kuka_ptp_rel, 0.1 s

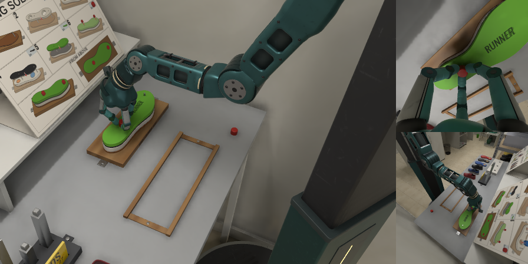R joints -30 17 69 16 -50 149, 464 242 72, 4 -5 -100, -59 -81 2, 15, tips 0 -15 151, 14 8 151, -14 8 151. Torso joints 836. Base. Camera -366 593 934, 57 -43 -71, -54 -84 8

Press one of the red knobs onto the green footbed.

PTP_REL {A1 -0.01, A2 -0.49, A3 1.65, A4 -0.24, A5 -1.03, A6 0.38}
GRIP(13.3)
